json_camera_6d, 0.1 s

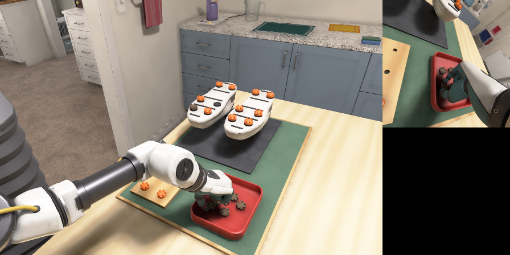R 52 193 703, 4 83 56, 85 -32 42, 9, tips 15 29 124, 15 63 125, 7 45 63, -10 43 56, -22 41 51. Base. Camera 1445, -4 -83 -56
{"arm": {"position": [0.052, 0.193, 0.703], "rotation": [-0.526, -0.461, 0.715, 0.850, -0.321, 0.418], "gripper": 0.009, "thumb": [0.015, 0.029, 0.124], "index": [0.015, 0.063, 0.125], "middle": [0.007, 0.045, 0.063], "ring": [-0.010, 0.043, 0.056], "little": [-0.022, 0.041, 0.051]}, "base": [0.000, 0.000, 0.000]}

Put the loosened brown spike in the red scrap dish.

{"arm": {"position": [0.052, 0.195, 0.704], "rotation": [-0.525, -0.459, 0.716, 0.850, -0.321, 0.417], "gripper": 0.000, "thumb": [0.016, 0.043, 0.120], "index": [0.017, 0.048, 0.121], "middle": [0.007, 0.045, 0.063], "ring": [-0.011, 0.042, 0.056], "little": [-0.022, 0.041, 0.051]}, "base": [0.000, 0.000, 0.000]}
